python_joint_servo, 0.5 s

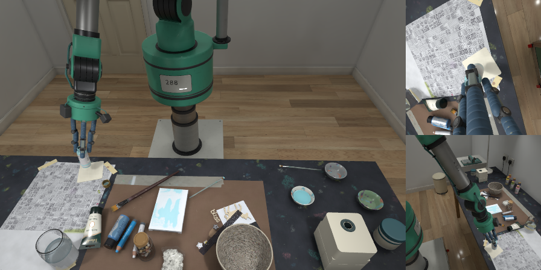R joints 25 -4 62 95 -52 7 93, 577 -286 105, 30 -24 -92, -90 -40 -19, 33. Torso joints 147. Camera 1183 185 750, -73 -5 -68, -4 100 -2
arm.servo_j([0.438, -0.067, 1.089, 1.662, -0.909, 0.114, 1.631])
arm.gripper.move(0.033)
torso.move(0.147)

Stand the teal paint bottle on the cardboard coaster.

arm.servo_j([0.434, 0.178, 0.821, 1.762, -0.784, 0.120, 1.512])
arm.gripper.move(0.019)
